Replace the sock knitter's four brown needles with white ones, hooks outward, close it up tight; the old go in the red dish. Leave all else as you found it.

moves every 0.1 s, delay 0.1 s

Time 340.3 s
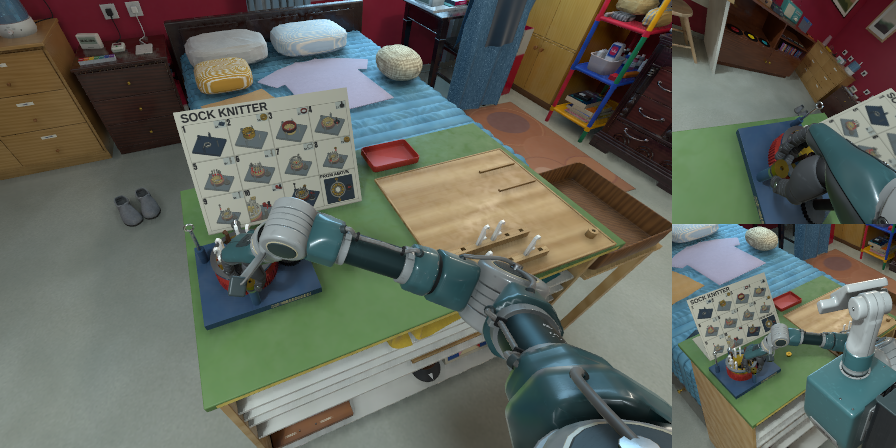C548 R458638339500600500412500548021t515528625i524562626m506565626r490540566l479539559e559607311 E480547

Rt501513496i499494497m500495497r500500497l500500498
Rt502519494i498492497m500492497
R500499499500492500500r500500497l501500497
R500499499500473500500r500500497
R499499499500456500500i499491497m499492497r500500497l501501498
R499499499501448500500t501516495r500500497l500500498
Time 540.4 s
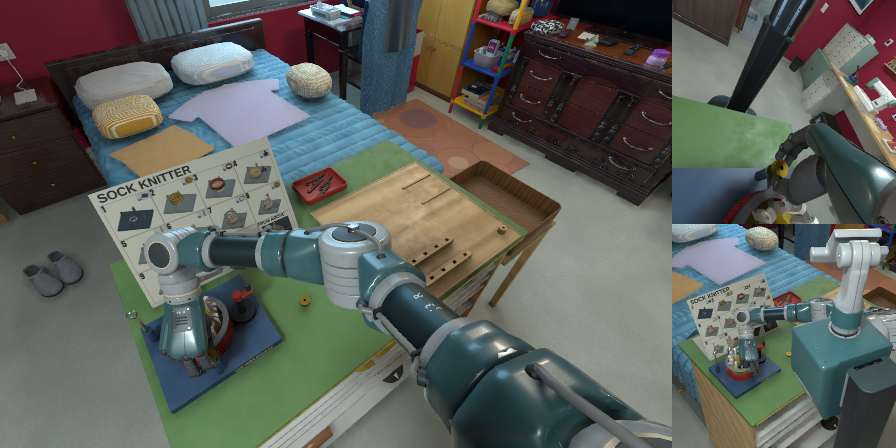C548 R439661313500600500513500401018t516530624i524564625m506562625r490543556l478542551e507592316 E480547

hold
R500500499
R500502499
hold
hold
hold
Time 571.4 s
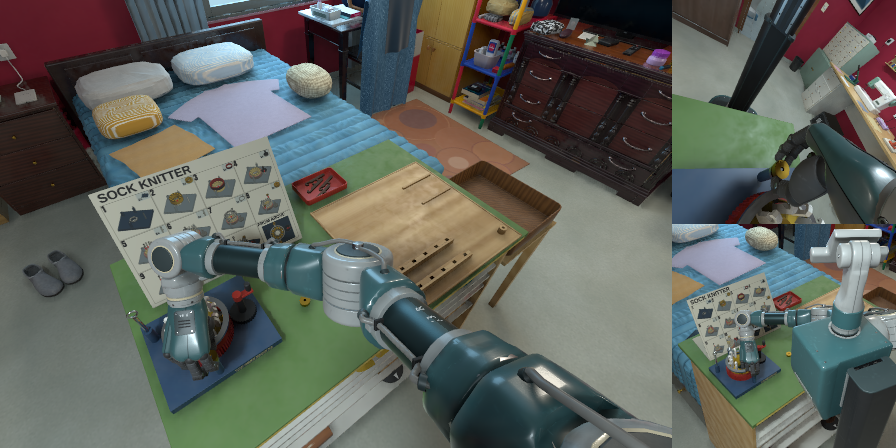C548 R440663312500600500513500401020t515528624i524563625m506563625r490541564l479540558e507598313 E480547

R500500498501527500500t501511498i499493498r500500497
R500500499501546500500t501511497r500500497l500500498e545515506
R500499499500556501500t501513497i499493498r500500497l500500498
R500499500499557501500t502515496i499492498m500492498r500500497l500500498
R500500499499557501500t502516495i498491497m500491497l500501498
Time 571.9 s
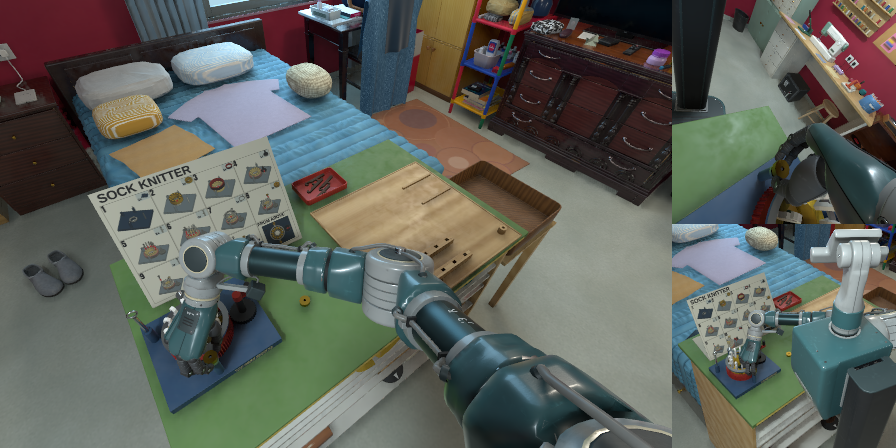C548 R439663312501600500444501417019t514529624i524563625m506563625r490540560l479540555e527605314 E480547

R499500499500556501500r500501497l500501498
R499500498500555501500m499490496l500501498e538521483
R499499499500555501500l500501498e528526476
R499499499500554500500
R499499499500550500500r499501499l500501499
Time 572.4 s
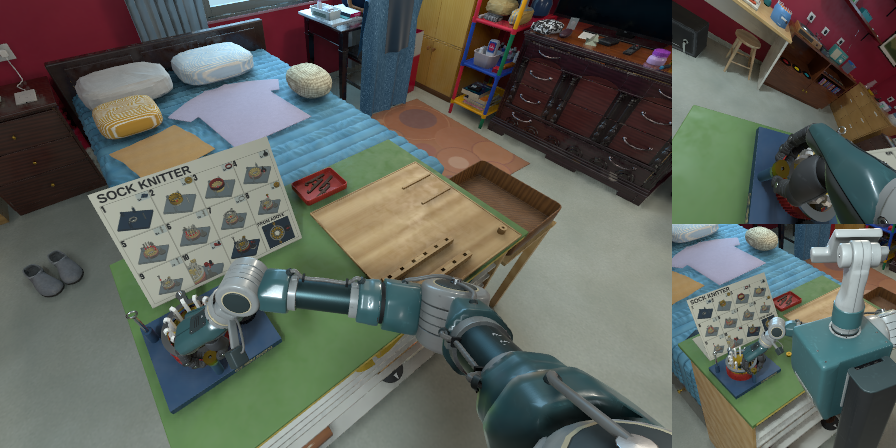C548 R439663312500600500401500488019t514529624i523563625m506562625r490541557l478541552e542614308 E480547

R500499499501532501500
R500499499
hold
R500499500500500499500
hold
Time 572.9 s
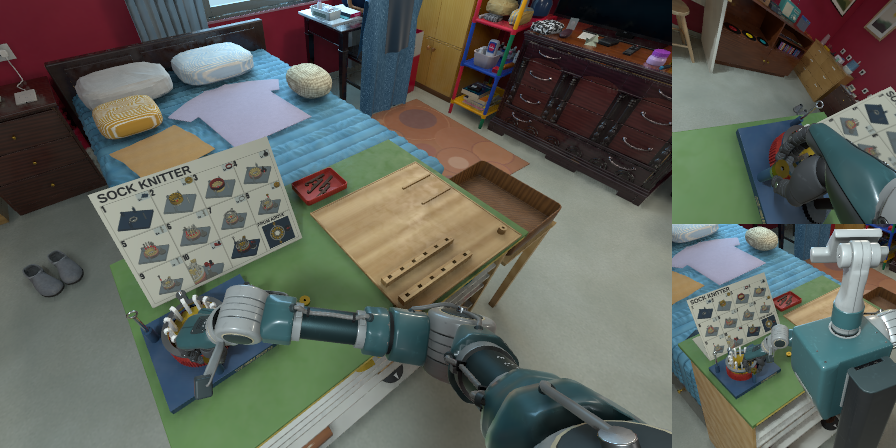C547 R439663312499600500403499525019t514529624i523563625m506562625r490542556l478542551e545621300 E480547

Rt503515496i499491497m500491496r500501499
Rt501507498i500496499m500496498r500501500
R500499499t499500500i499500500m500501500r500499500
R500499499501486500500t499499500i500501500r500499500
R500500499501466499500t499498500i499501500m500501500
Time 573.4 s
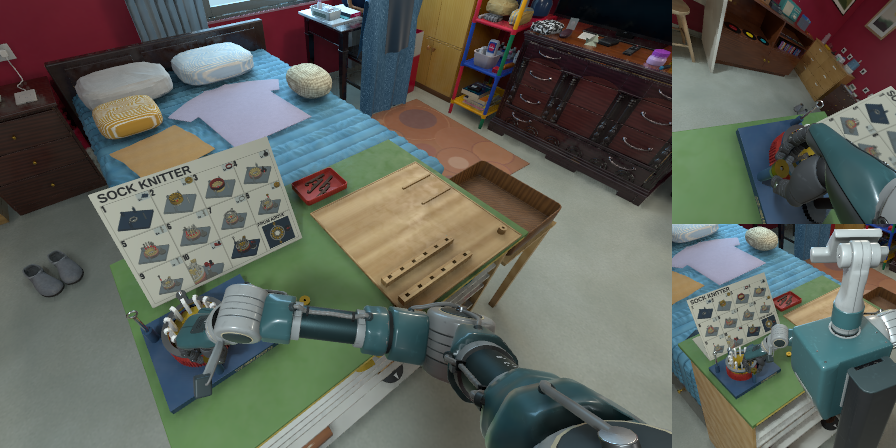C547 R439663312500600500402500519022t515528624i523564626m506564626r490542556l478542551e545620302 E480547

R500500499500452499500t500498500i500502500m500502500e491473529
R500500499499447500500t500496500i500502500m500503500
R500500497499445500500t500498500i500502499m500504500
R500499498500444500500
R499499498500443500500m500502500r500500501l500500501
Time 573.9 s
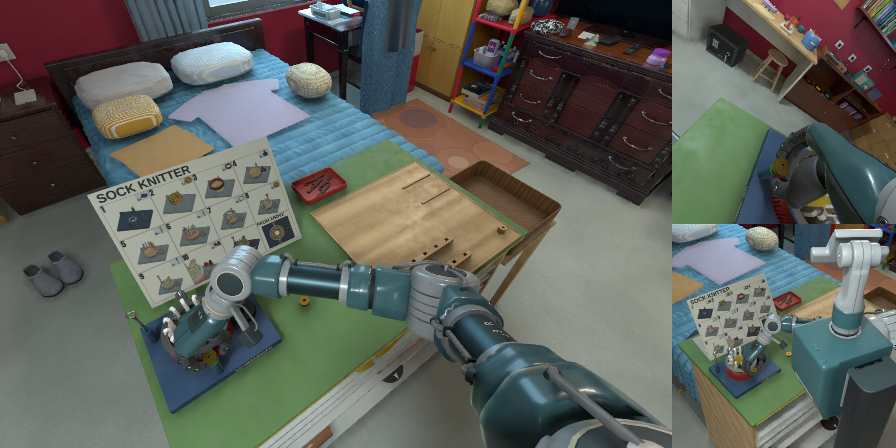C548 R439663312501600501423501437028t514525624i523568625m506568626r490541556l478542551e535608313 E480547

R499500498500443500500i500501500r500500503
R499500498499443500500
R500499497500443499500t501500500r500499502l501497503
R500499498500453499500r500499506l500499503
R500499498500473499500r500499505l501498506
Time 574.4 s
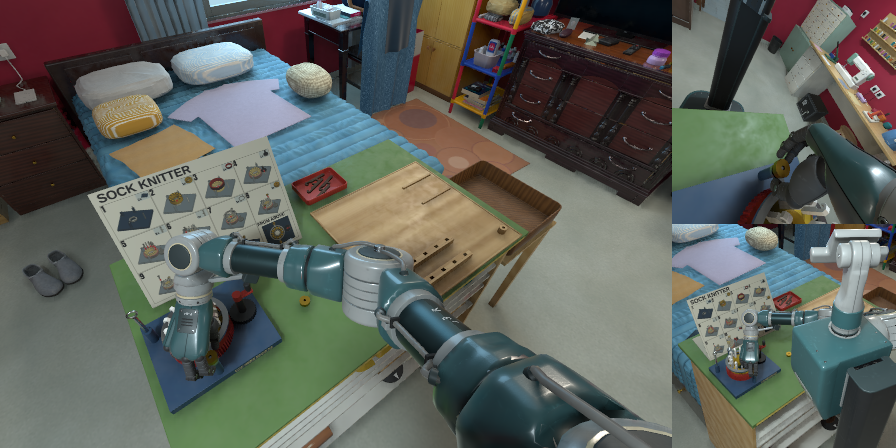C548 R440663312499600500499500400029t515525624i523569625m506569626r490541559l478540553e514601314 E480547

hold
Rr500500502l501499504
Rr500500502
Rt500501500i500499500m501497499r500500502
Rt500504500i500496500m501494499
Rm501495500
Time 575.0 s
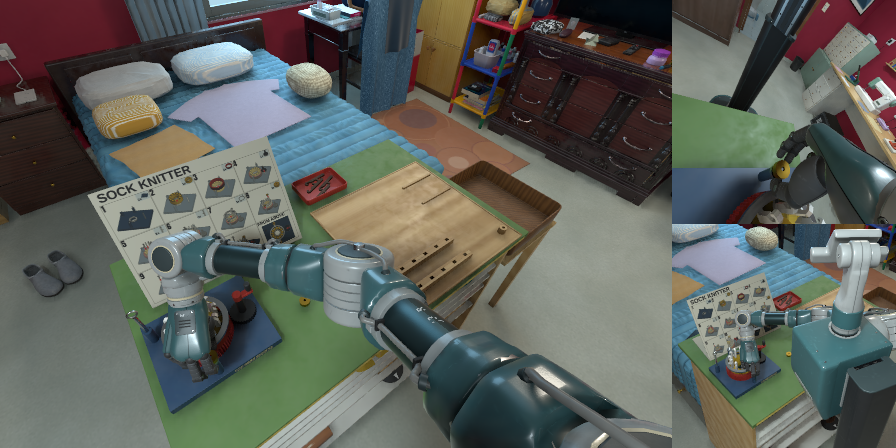C548 R440663312500600500513500401029t515525624i523569625m506569626r490540565l479539559e508599313 E480547

Rt500504500i500496500m500496500
Rt500503500i500496500m500501500
Rt500499500i500496500
R500500499500502500500i500496500
R500500498500519500500t500501500i501500500m500499500
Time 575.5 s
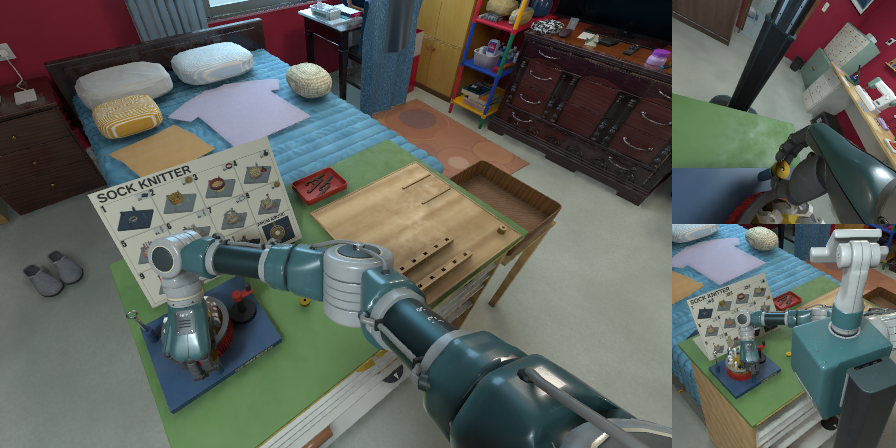C548 R440663312500600500513500401022t515528624i524563625m507566625r490540566l479539559e508599313 E480547

R500500499500540500500t500507499i500498499m500496499r500500499e538513505
R500500499500553500500t501509498i499497499r500500497l500500497
R500499499500556501500t501509498i499496499m499496499l501500497
R499499499500557501500t502509498i499494498m499495498r500500497
R499499499500557501500t502510498i499493498m499494498r500500497l501501497
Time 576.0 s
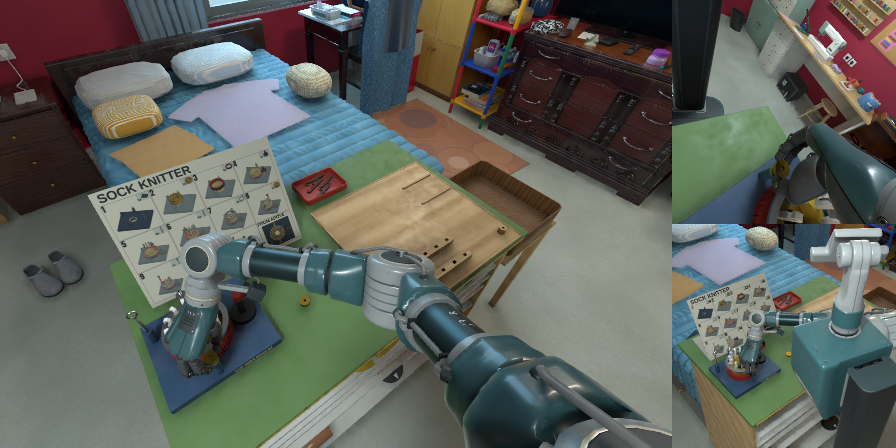C548 R439663312500600500443501418020t514530624i524563625m506565625r490540563l479539557e530607313 E480547

R499499499500556501500t502512497i498492498m500493498
R499499498500555501500t502514496i498491497m500492497r500500497e532523479
R499499499500554501500t502515495r500501497l500500498
R499500499500553500500l500500498e510532467
R499499500500540501500r500501497l500500498
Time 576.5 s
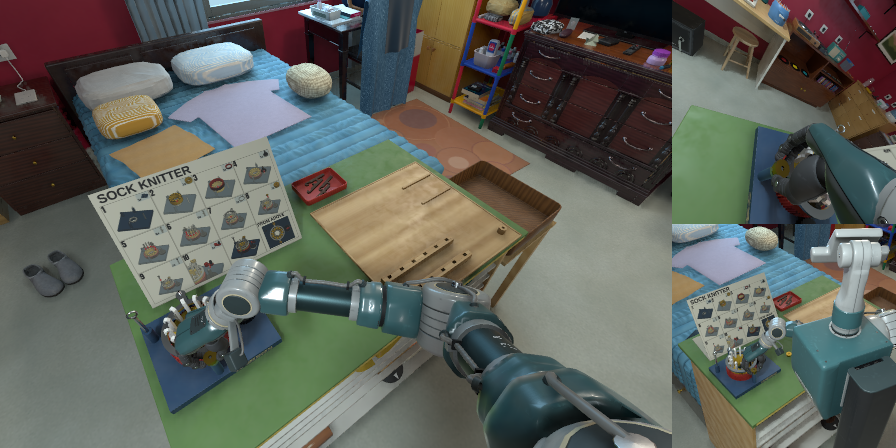C548 R439664312500600500400500499018t515530624i524563625m506564625r490540559l479540554e544619303 E480547

hold
R499499500500505500500t502514496m500493497r500501498l500501499
Rt501509497i498493498m500495498l500501499
Rt501511497r499501499
Rt500508498i499495499m500497499r500501500
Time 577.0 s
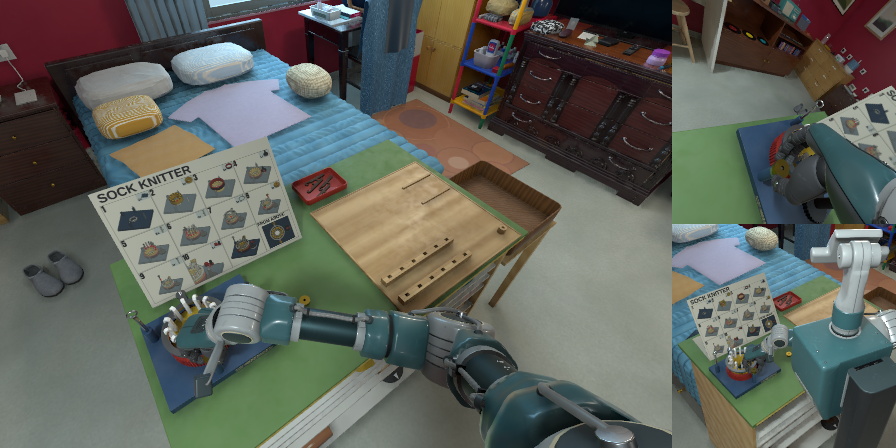C547 R439663312500600499403500525019t515530624i524563625m506564625r490542556l478541551e544622299 E480547

Rt500502500i500499500m500499500r500500501
R500499499501493499500t500499500i500501500m500501500r500499500l500499501
R500499499501473499500i500501500m500502500r500499500
R500500499500455499500t500499500i500502500m500502500
R500500500500447500500t500498500i500503500m500502500
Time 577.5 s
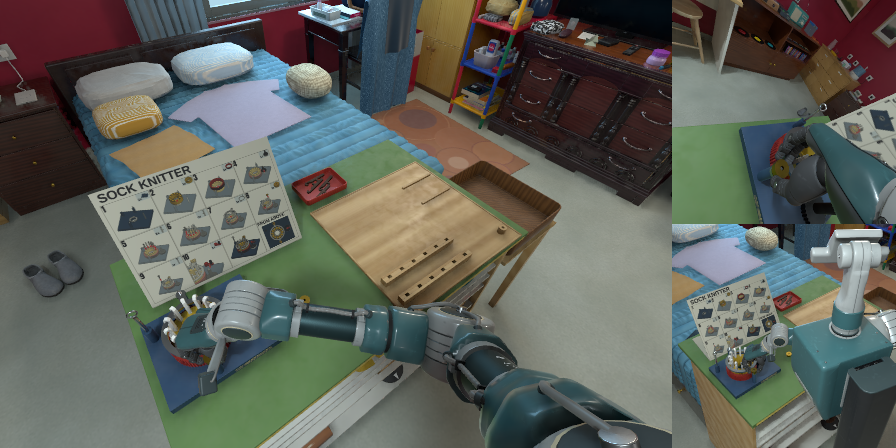C547 R439663312501600501400500502022t516528624i524564626m506566625r490541557l478540552e543616306 E480547

R500500499500445500500t500497500i500504500m500503500
R500500498500444500500
R499500497499443500500
R499499498499443499500r500500502l501500502
R500499497499443499500r500499504l501499504
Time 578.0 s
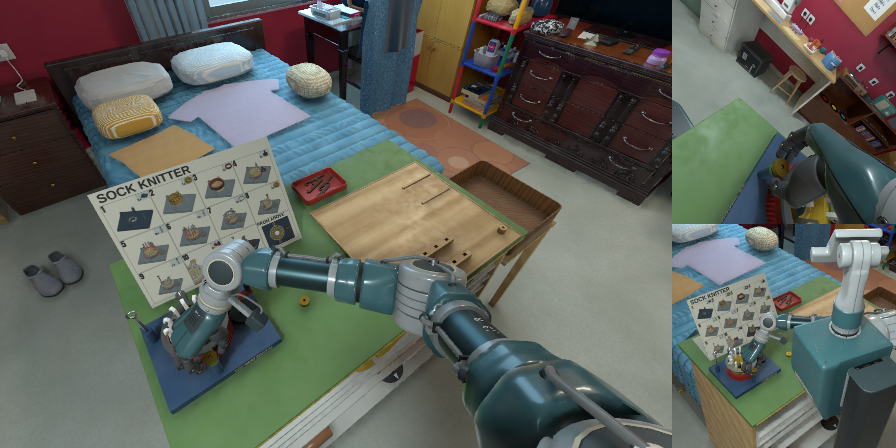C548 R439663312500600501440500420029t516525624i524568626m506569625r490541557l478540552e526606314 E480547

R500499498500443499500l500499503
R501500497500448499500i499501500r500499506
R500499498500467499500l500500502
R501500498500486499500r500501503
Rr500500502
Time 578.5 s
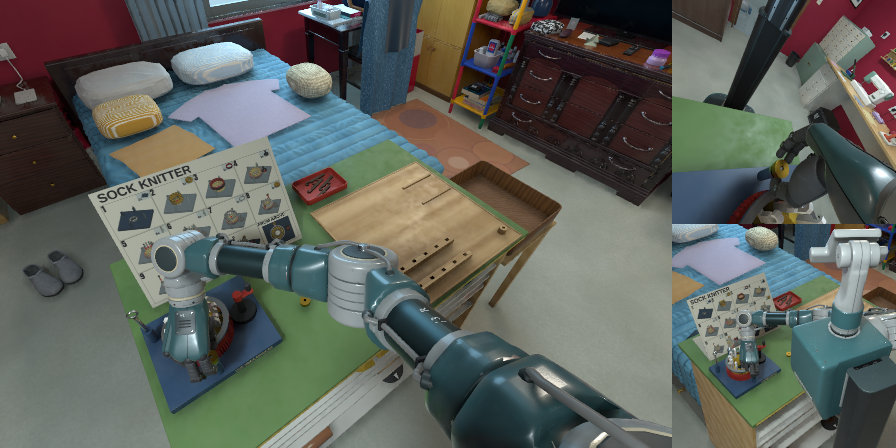C547 R440663312500600500512500401029t516525624i523569626m506569625r490540564l478539556e508599313 E480547

Rt499499500r500500502l501500502
R500499499
hold
Rt500503500i500496500m500497500l500500501
Rt500505500i500494500m500495500l500500501
